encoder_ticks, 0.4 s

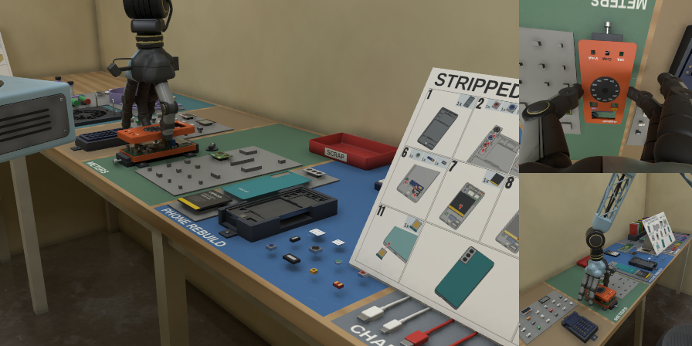R joints -10 38 9 115 -11 28 -43, 626 170 74, 0 0 -100, 34 94 0, 72, tips 0 -50 175, 30 96 176, 0 46 177, -30 107 171. Torso joints 510. Camera -325 -747 390, 79 53 -32, 55 -83 -2
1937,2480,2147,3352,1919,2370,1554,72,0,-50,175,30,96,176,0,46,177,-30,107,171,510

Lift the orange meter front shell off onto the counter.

1955,2478,2157,3331,1916,2395,1528,58,0,-7,164,30,94,177,0,-15,152,-30,107,171,510
